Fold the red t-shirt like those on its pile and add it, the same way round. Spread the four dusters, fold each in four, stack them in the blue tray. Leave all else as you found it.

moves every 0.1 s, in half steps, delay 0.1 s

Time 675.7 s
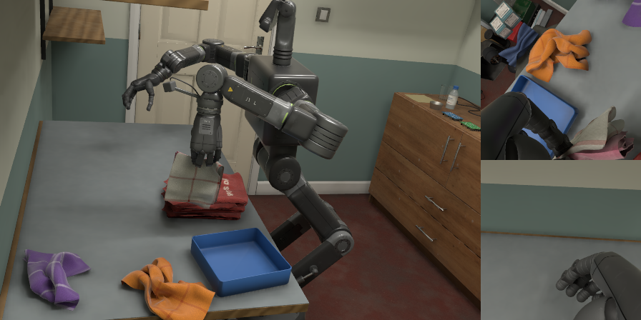C524 R426658696503582443400500494060t515509625i521584626m504585625r488585622l472587609e485619796 L491639545500587549501451587001t515467626i521451625m508451626r487452622l473451609e567608538

L527502451500504500500
L534498455493492500500
L540498456488486500500
L543500458487486499500
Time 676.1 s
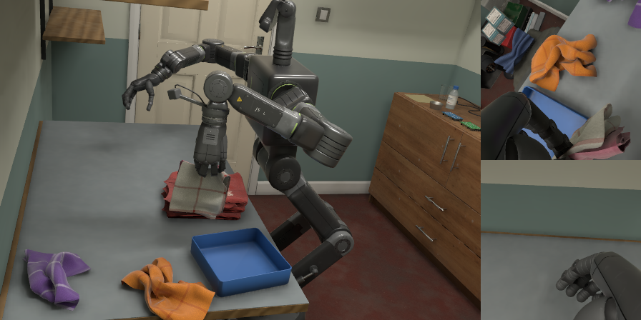C524 R426658696503582443400500494060t515509625i521584626m504585625r488585622l472587609e485619796 L497639535501588548502452588001t515467626i521451625m508451626r487452622l473451609e572614539

L537500469489488498500
Re499500502 L527498479494492499500e519510504
L519496483494494499500e515502502
Re499498502 L518498485494494499500e519498504
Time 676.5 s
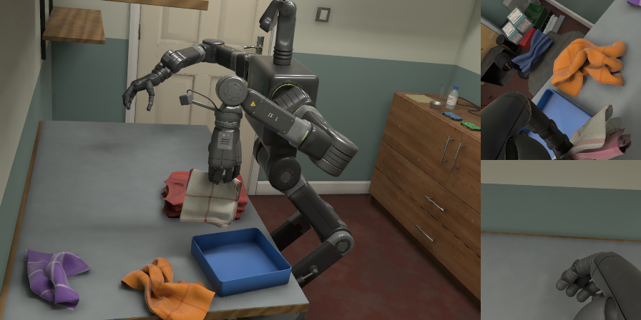C524 R426658696503582443400499494060t515509625i521584626m504585625r488585622l472587609e485619796 L504639529498590543495457590001t515467626i521451625m508451626r487452622l473451609e575617539

L520498486494494499500e517502503
Re499500502 L529500478494492499500e524502507
L543498467491490499500e533506508
L549500460489488498500e536510510
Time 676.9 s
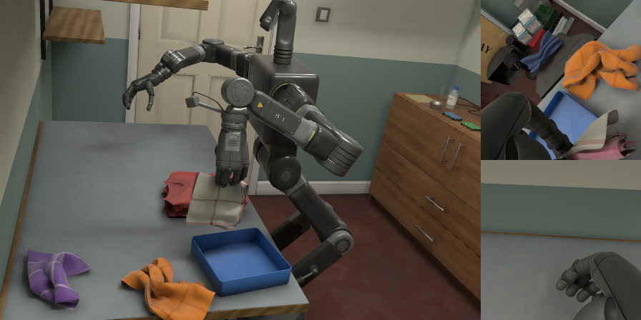C524 R426658696503582443400500494060t515509625i521584626m504585625r488585622l472587609e485618796 L509640524496592538490462592001t515467626i521451625m508451626r487452622l473451609e581618541

L549498460488486500500e533510510
L547500460488486497500e532510509
L544500461484486495500
L540500463484488495500
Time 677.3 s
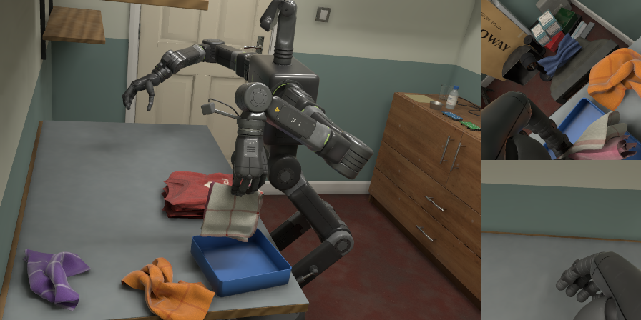C524 R426658696503582443400499494060t515509625i521584626m504585625r488585622l472587609e485619796 L519640515494595530481469593001t515466626i521451625m508451626r487452622l473451609e587620543

Re500502500 L538500464484488495500e524496510
L538500464485488494500e525492513
L538500464485488494500e525488513
L536500466486488496500e525486513
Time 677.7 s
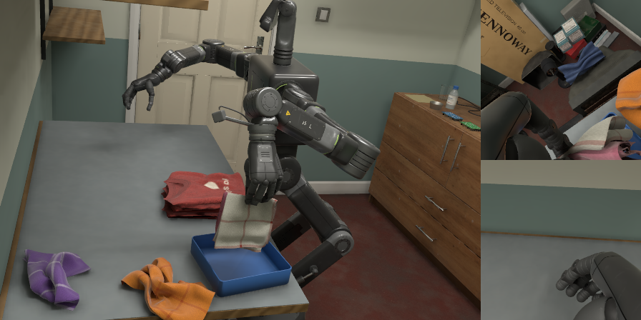C524 R426658696503582443400499494060t515509625i521584626m504585625r488585622l472587609e485619796 L526641507495598520473479594001t515466626i521451625m508451626r487452622l473451609e591619545

L534502469487488495500e525486513
L532500470487490495500e517488510
Re498502499 L529500471489490496500
L528500472488490497500
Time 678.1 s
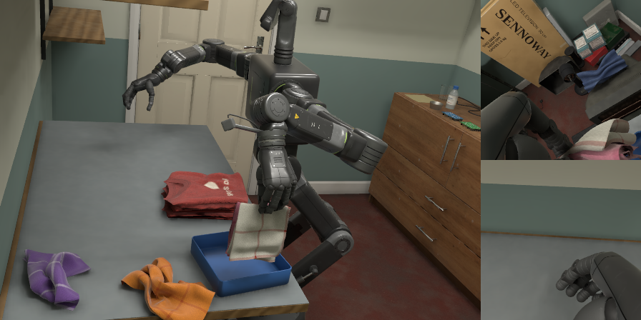C524 R426658696503582443400500494060t515509625i521584626m504585625r488585622l472587609e485619796 L535641499497599510464490593001t515466625i521451625m508451626r487452622l473451609e596616547

L527498474488492497500
L525502478489492496500
L522500478490492497500
L514500485
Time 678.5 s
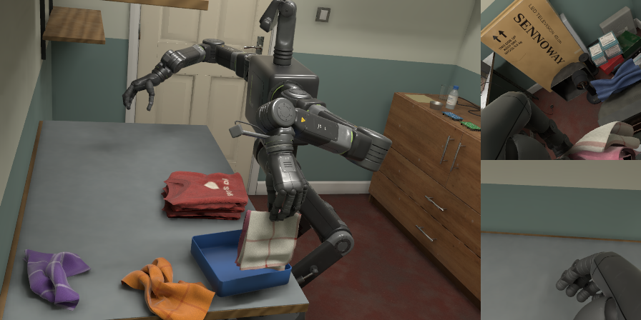C524 R426658696503582443400499494060t515509625i521584626m504585625r488585622l472587609e485619796 L540642493499600502458498591001t515466625i521451625m508451626r487452622l473451609e599615549

L505498496497498498500
hold
hold
L497498501
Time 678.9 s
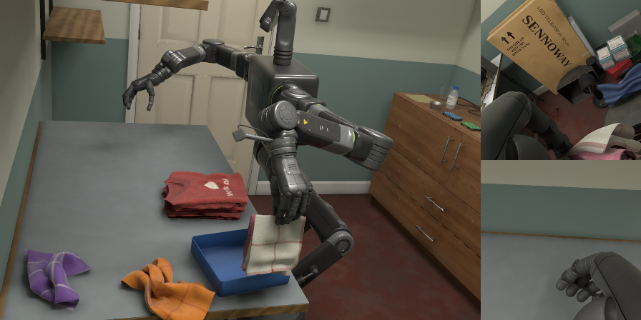C524 R426658696503582443400499494060t515509625i521584626m504585625r488585622l472587609e485619796 L542642492500600500457500590001t515466625i521451625m508451626r487452622l473451609e599615549

hold
hold
hold
hold
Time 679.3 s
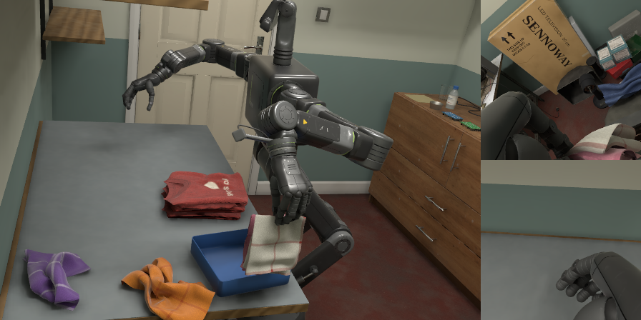C524 R426658696503582443400499494060t515509625i521584626m504585625r488585622l472587609e485619796 L542642492500600500457500590001t515466625i521451625m508451626r487452622l473451609e599615549

hold
hold
hold
hold
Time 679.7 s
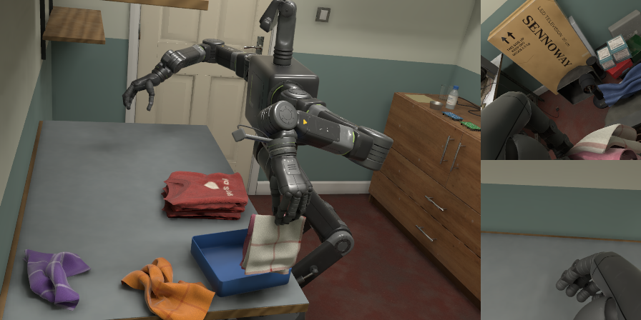C524 R426658696503582443400499494060t515509625i521584626m504585625r488585622l472587609e485619796 L542642492500600500457500590001t515466625i521451625m508451626r487452622l473451609e599615549

hold
hold
hold
hold
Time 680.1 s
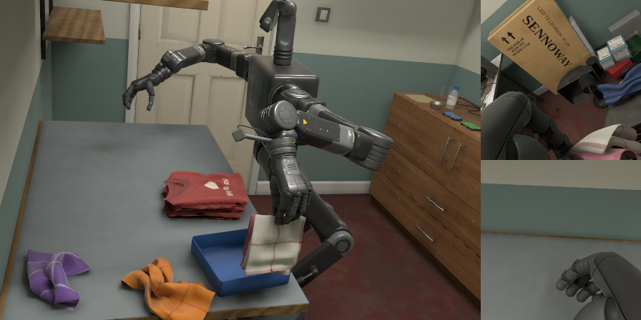C524 R426658696503582443400499494060t515509625i521584626m504585625r488585622l472587609e485619796 L542642492500600500457500590001t515466625i521451625m508451626r487452622l473451609e599615549

hold
hold
hold
hold
